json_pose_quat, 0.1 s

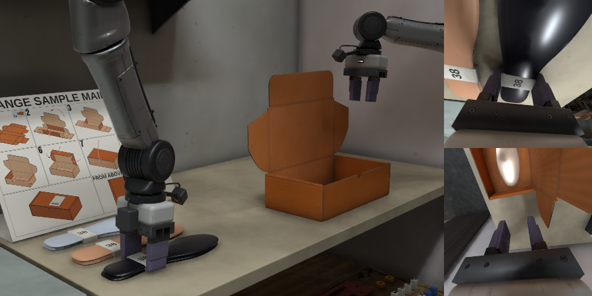R 295 -204 1034, -4 12 -99, 97 25 -1, 35. L 111 488 814, -2 8 -100, -96 -28 0, 55. Base. Camera -760 857 1193, 84 -51 -20, -52 -85 -1
{"right": {"position": [0.295, -0.204, 1.034], "rotation": [0.052, -0.611, -0.789, -0.033], "gripper": 0.035}, "left": {"position": [0.111, 0.488, 0.814], "rotation": [0.025, -0.800, 0.598, 0.033], "gripper": 0.055}, "base": [0.000, 0.000, 0.000]}

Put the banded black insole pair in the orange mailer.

{"left": {"position": [0.110, 0.488, 0.817], "rotation": [0.024, -0.800, 0.598, 0.035], "gripper": 0.040}}
